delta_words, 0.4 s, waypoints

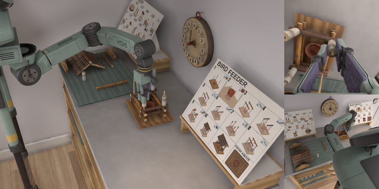R 16 833 1175, 0 100 0, -81 1 -58, 18. Base. Camera 982, 0 57 82, 100 -1 0

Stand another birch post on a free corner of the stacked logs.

R down 22 tipaway 0 close 8 B500500500
